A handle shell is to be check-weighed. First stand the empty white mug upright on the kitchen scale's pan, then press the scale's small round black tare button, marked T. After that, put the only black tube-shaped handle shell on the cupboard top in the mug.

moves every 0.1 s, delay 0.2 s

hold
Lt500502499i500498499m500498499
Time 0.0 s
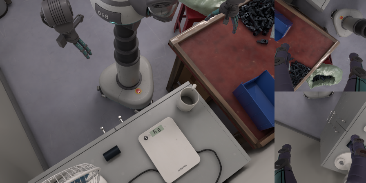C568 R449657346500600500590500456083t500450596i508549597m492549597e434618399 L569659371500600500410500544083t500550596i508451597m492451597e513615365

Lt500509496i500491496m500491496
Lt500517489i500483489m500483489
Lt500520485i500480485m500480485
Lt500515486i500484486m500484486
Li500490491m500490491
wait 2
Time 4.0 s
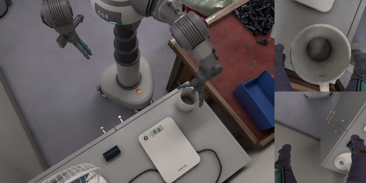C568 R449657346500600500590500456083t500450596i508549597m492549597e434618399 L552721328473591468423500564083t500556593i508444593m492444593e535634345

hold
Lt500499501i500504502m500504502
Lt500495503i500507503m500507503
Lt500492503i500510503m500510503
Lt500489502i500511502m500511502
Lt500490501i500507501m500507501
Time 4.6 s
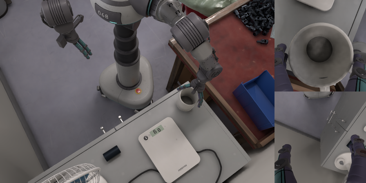C568 R449657346500600500590500456083t500450596i508549597m492549597e434618399 L552721328473591468423500564083t500552595i508450596m492450596e535634345

Li500505500m500505500
Lt500501500i500500499m500505500
Lt500494503i500507502m500506502
Lt500476503i500520502m500518502
Lt500459498i500532500m500530500
Lt500456494i500535498m500533497
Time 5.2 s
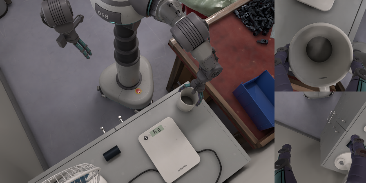C568 R449657346500600500590500456083t500450596i508549597m492549597e434618399 L552721328473591468423500564076t500545596i508458597m492459597e535634345

Lt500457492i500536496m500535496
Lt500458492m500536496
Li500537496
Lt500459493i500536497
L500499500t500462495i500534498m500533497
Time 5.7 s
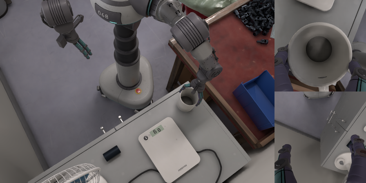C568 R449657346500600500590500456083t500450596i508549597m492549597e434618399 L552721328473591467423500564071t500541597i508458597m492459597e535634345

L500495500t500464496i500532498m500531498
L499489500t500466497i500531499m500530498
L498480497500499500500t500467498i500530500m500529499
L497474493t500468498i500529499m500528499
L494475482i500528499m500527499
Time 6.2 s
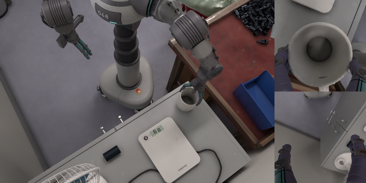C568 R449657346500600500590500456083t500450596i508549597m492549597e434618399 L551717328473591467423500564072t500542597i508458597m492459597e532631346

L490479471500499500500t500469498
L485487460500498500500e477505495
L483494452500498499500e478514489
L481497448500498500500t500469499i500527500m500526500e483519487
L481498447500497500500e487522487
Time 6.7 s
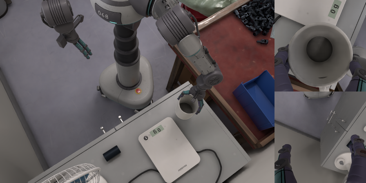C568 R449657346500600500590500456083t500450596i508549597m492549597e434618399 L546708310474591467421500562072t500542596i508459597m492459597e522631346

L482498447500497500500t500470499i500526500m500525500e491525487
L482498448500497500500e495528486
L484501454e500530487
L486506461499498500500
L491510473
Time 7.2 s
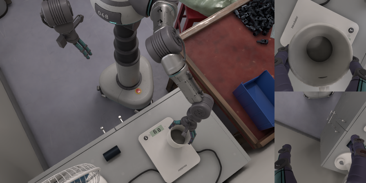C568 R449657346500600500590500456083t500450596i508549597m492549597e434618399 L536708283476591467419500559072t500542596i508458597m492459597e518645339

L495512484
L498510493
L499507498500500500500
L500503500
hold
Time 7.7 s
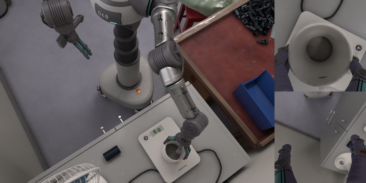C568 R449657346500600500590500456083t500450596i508549597m492549597e434619399 L533714275476591466418500558072t500542596i508458597m492459597e520655336

hold
hold
hold
L500498501
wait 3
L500500501
L500502501
L500504501
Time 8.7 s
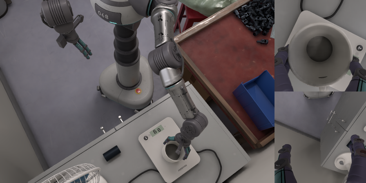C568 R449657346500600500590500456083t500450596i508549597m492549597e434619399 L533714275476591466418500558072t500542596i508458597m492459597e520655336

L500504501
hold
L500500500
hold
hold
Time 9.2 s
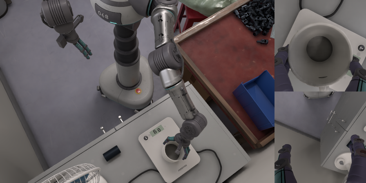C568 R449657346500600500590500456083t500450596i508549597m492549597e434619399 L533716275476591466418500558072t500542596i508458597m492459597e520656336

hold
hold
hold
hold
hold
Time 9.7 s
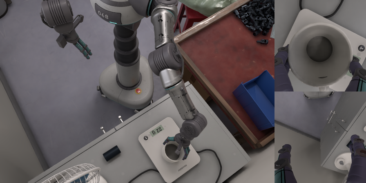C568 R449657346500600500590500456083t500450596i508549597m492549597e434619399 L533716275476591466418500558072t500542596i508458597m492459597e520656336

L500501500t500484502i500513502m500513502
Lt500499500i500500501m500500501
Lt500501500i500499500m500499500
hold
Lt500500501i500500501m500499500
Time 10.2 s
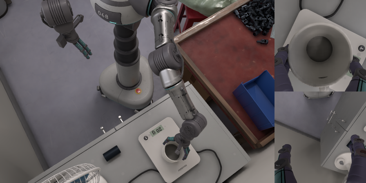C568 R449657346500600500590500456083t500450596i508549597m492549597e434619399 L533716275476591466418500558075t500544596i508457597m492458597e520656336

Lt500500501i500499500
Lt500504500i500496500m500496500
Lt500508499i500492499m500492499
Lt500511496i500491497m500490497
L500499501t500506497
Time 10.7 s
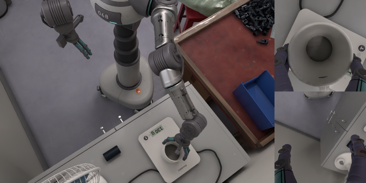C568 R449657346500600500590500456083t500450596i508549597m492549597e434619399 L533717275476591466418500558083t500548596i508453597m492455597e520657336

Lt500502498i500498498m500497498
Lt500499500
hold
hold
L501497501
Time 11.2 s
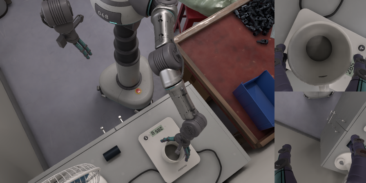C568 R449657346500600500590500456083t500450596i508549597m492549597e434619399 L533716275476591466418500558083t500555593i508447594m492447594e520656336

L501493502
L502485503
L502475505500501499500
L498469508499503498500
L493466510499506496500e485474509
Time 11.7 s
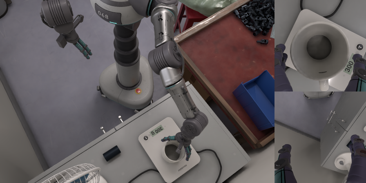C568 R449657346500600500590500456083t500450596i508549597m492549597e434619399 L534712276476591466418500558083t500554593i508446594m492447594e519651337

L486467510498510494500e480477510
L480472509497513492500
L476485507497515491500
L475500503497515491500
L476518499497514491500
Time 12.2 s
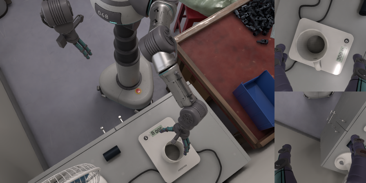C568 R449657346500600500590500456083t500450596i508549597m492549597e434618399 L527696280480592466429511570083t500554593i508446594m492447594e509640342

L477534495497514491500
L479544492497514491500
L482547492498513492500
L486543494498512493500e494533493
L491536496498510494500
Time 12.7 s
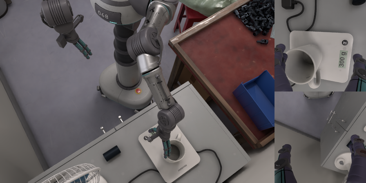C568 R449657346500600500590500456083t500450596i508549597m492549597e434618399 L515711278487593466453525585083t500554593i508446594m492447594e503650340

L495527498498508495500
L498517499498505497500
L500508500499503498500
hold
L500500500
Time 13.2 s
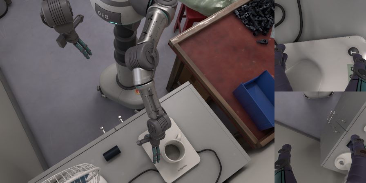C568 R449657346500600500590500456083t500450596i508549597m492549597e434619399 L512726277490593464468531590083t500554593i508446594m492447594e502660339

hold
hold
L500501501
L500503501
L499504500
L499504500
